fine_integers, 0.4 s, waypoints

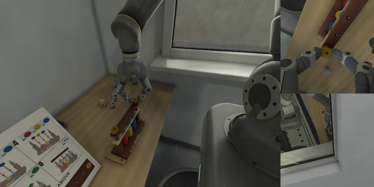R 430 -143 175, 0 0 -100, 86 50 0, 20, tips 0 -24 175, 30 95 176, 0 20 177, -30 96 176. Base. Camera 216 230 511, 36 -72 -59, -91 -42 -5
43043,-14296,17516,15651,27224,-4,2024,0,-2375,17522,3035,9503,17629,0,1979,17726,-3034,9566,17576,0,0,0

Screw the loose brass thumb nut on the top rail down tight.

43055,-14377,17516,25740,17990,-26,537,0,-1052,17079,3034,9496,17560,0,8,16972,-3034,9423,17661,-7,0,-2
